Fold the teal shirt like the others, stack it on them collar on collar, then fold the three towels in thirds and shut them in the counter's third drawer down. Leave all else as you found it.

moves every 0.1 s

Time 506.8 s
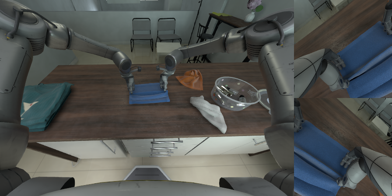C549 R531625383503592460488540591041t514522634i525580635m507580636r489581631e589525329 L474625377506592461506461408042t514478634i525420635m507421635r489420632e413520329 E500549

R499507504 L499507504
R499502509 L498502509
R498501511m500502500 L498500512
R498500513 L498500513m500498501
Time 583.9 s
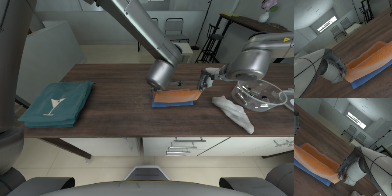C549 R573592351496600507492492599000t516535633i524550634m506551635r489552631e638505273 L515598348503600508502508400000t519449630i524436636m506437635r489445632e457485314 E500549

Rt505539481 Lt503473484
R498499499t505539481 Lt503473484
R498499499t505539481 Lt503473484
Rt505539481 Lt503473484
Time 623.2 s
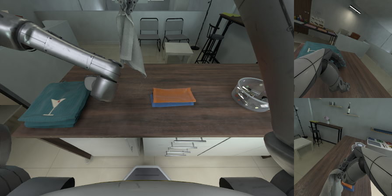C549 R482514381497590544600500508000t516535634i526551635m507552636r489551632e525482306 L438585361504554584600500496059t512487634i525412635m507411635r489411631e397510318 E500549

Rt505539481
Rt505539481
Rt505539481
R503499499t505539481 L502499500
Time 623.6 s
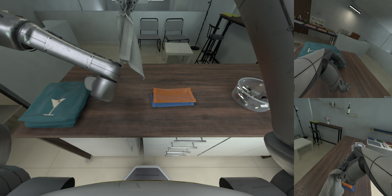C549 R482514381497590544600500508000t516535634i526551635m507552636r489551632e525482306 L438585361504554584600500495059t512487634i525412635m507411635r489411631e397510318 E500549

R503499499t505539481 L503500500
Rt505539481
Rt505539481 L502499499
Rt505539481
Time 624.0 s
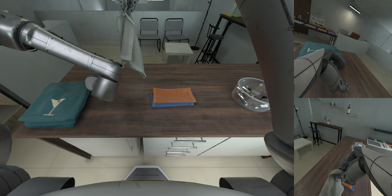C549 R482514381497590544600500508000t516535634i526551635m507552636r489551632e525482306 L438586361504554584600500495059t512487634i525412635m507411635r489411631e398510318 E500549

Rt505539481
Rt505539481
Rt505539481
Rt505539481
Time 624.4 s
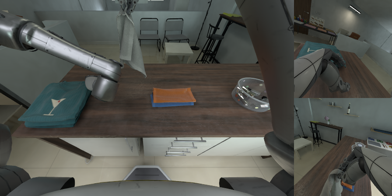C549 R482514381497590544600500508000t516535634i526551635m507552636r489551632e526482306 L438586361504554584600500495059t512487634i525412635m507411635r489411631e398510318 E500549

Rt505539481
Rt505539481
Rt505539481
Rt505539481
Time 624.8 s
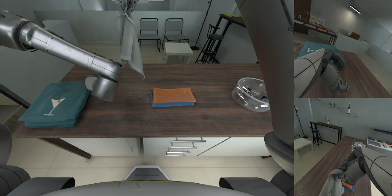C549 R482514381497590544600500508000t516535634i526551635m507552636r489551632e526482306 L438586361504554584600500495059t512487634i525412635m507411635r489411631e398510318 E500549

Rt505539481
Rt505539481
Rt505539481
Rt505539481
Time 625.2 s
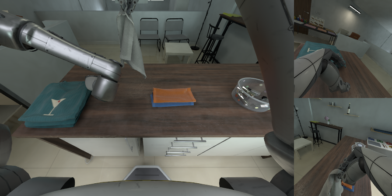C549 R482514381497590544600500508000t516535634i526551635m507552636r489551632e525482306 L438586361504554584600500495059t512487634i525412635m507411635r489411631e398510318 E500549

Rt505539481
Rt505539481
Rt505539481
Rt505539481
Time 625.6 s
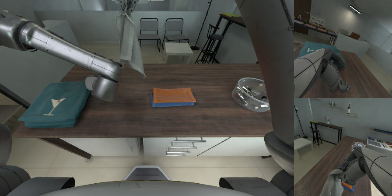C549 R482514381497590544600500508000t516535634i526551635m507552636r489551632e525482306 L438586361504554584600500495059t512487634i525412635m507411635r489411631e398510318 E500549

Rt505539481
Rt505539481
Rt505539481
Rt505539481
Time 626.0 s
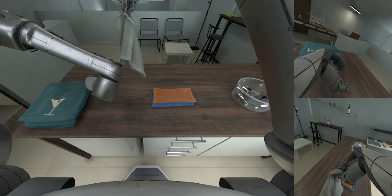C549 R482514381497590544600500508000t516535634i526551635m507552636r489551632e526482306 L438586361504554584600500495059t512487634i525412635m507411635r489411631e398510318 E500549

Rt505539481
Rt505539481
Rt505539481
Rt505539481
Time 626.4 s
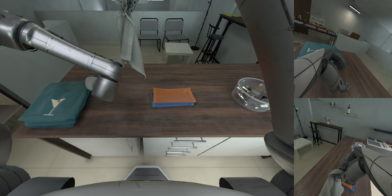C549 R482514381497590544600500508000t516535634i526551635m507552636r489551632e526482306 L438586361504554584600500495059t512487634i525412635m507411635r489411631e398510318 E500549

Rt505539481
Rt505539481
Rt505539481
Rt505539481
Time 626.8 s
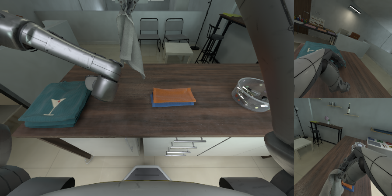C549 R482514381497590544600500508000t516535634i526551635m507552636r489551632e526482306 L438586361504554584600500495059t512487634i525412635m507411635r489411631e398510318 E500549

Rt505539481
Rt505539481
Rt505539481
Rt505539481
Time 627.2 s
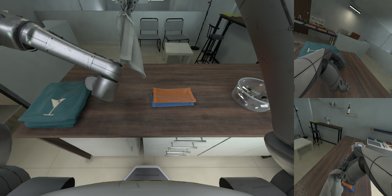C549 R482514381497590544600500508000t516535634i526551635m507552636r489551632e526482306 L438586361504554584600500495059t512487634i525412635m507411635r489411631e398510318 E500549

Rt505539481
Rt505539481
Rt505539481
Rt505539481
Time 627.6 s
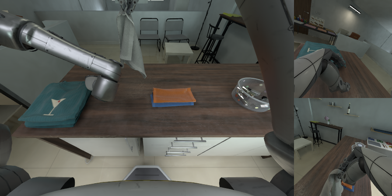C549 R482514381497590544600500508000t516535634i526551635m507552636r489551632e526482306 L438586361504554584600500495059t512487634i525412635m507411635r489411631e398510318 E500549

Rt505539481
Rt505539481
Rt505539481
Rt505539481
Rt505539481
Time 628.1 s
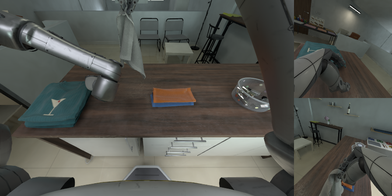C549 R482514381497590544600500508000t516535634i526551635m507552636r489551632e526482306 L438586361504554584600500495059t512487634i525412635m507411635r489411631e398510318 E500549

Rt505539481
Rt505539481
Rt505539481
Rt505539481
Rt505539481 L507497500503500500500e511497504
Rt505539481 L518494503508499500500e533492513
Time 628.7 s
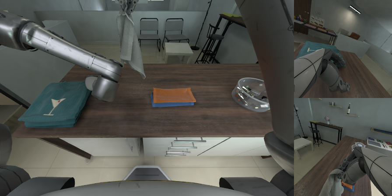C549 R482513381497590544600500508000t516535634i526551635m507552636r489551632e526482306 L439585361504553585600500495059t512487634i525412635m507411635r489411631e399510319 E500549

Rt505539481 L527492505512498500500e550489518
Rt505539481 L530491506514497500500e557490518
Rt505539481 L530491506514497500500e558492514
Rt505539481 L528491506514498500500e558491509
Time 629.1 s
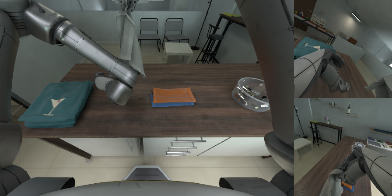C549 R482514381497590544600500508000t516535634i526551635m507552636r489551632e525482306 L450581364501536593600500499059t512487634i525412635m507411635r489411631e422505326 E500549

Rt505539481e496502499 L523493507510498500500e549490504
R501499498t505539481 L516494510505499500500e535489499
Rt505539481 L511496512e524488496
Rt505539481 L509497512e516491496
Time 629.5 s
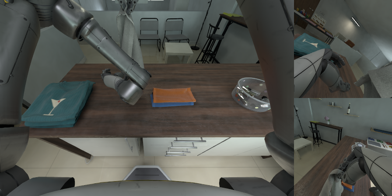C549 R482513381497590544600500508000t516535634i526551635m507552636r489551632e525481305 L457579369500526597600500500059t512487634i525412635m507411635r489411631e438500326 E500549

Rt505539481 L509497512e509496498
Rt505539481 L509497513
Rt505539481 L507498510
Rt505539481
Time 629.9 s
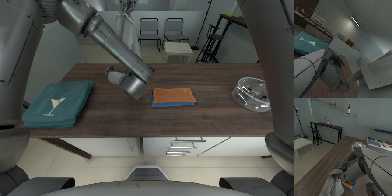C549 R482513381497590544600500508000t516535634i526551635m507552636r489551632e525481305 L461578375500527596600500500059t512487634i525412635m507411635r489411631e442499325 E500549

Rt505539481
Rt505539481
Rt505539481
Rt505539481
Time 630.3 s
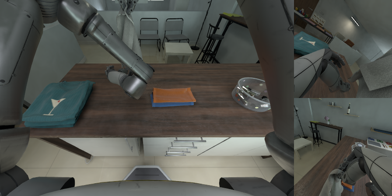C549 R482513381497590544600500508000t516535634i526551635m507552636r489551632e525481305 L461578375500527596600500500059t512487634i525412635m507411635r489411631e441499325 E500549

Rt505539481
Rt505539481 L500499499
Rt505539481
Rt505539481
